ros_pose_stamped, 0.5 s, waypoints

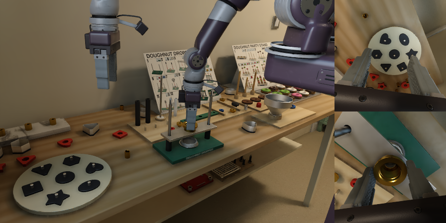R 354 185 102, 0 0 -100, -67 75 0, 53. L 406 480 297, 0 1 -100, -64 77 0, 61. Base. Camera -142 841 480, 63 -68 -38, -72 -69 3
right_pose: {position: {x: 0.3543, y: 0.1845, z: 0.1017}, orientation: {x: -0.357, y: 0.934, z: -0.002, w: 0.001}}
right_gripper: {position: 0.0532}
left_pose: {position: {x: 0.4059, y: 0.4797, z: 0.2965}, orientation: {x: -0.339, y: 0.941, z: 0.002, w: 0.003}}
left_gripper: {position: 0.0609}
base: {forward: 0.0000, left: 0.0000, turn_left: 0.000}

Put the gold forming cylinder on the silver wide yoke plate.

right_pose: {position: {x: 0.3538, y: 0.1848, z: 0.0907}, orientation: {x: -0.357, y: 0.934, z: -0.002, w: 0.001}}
right_gripper: {position: 0.0447}
left_pose: {position: {x: 0.4059, y: 0.4795, z: 0.2966}, orientation: {x: -0.339, y: 0.941, z: 0.002, w: 0.003}}
base: {forward: 0.0002, left: 0.0002, turn_left: 0.000}
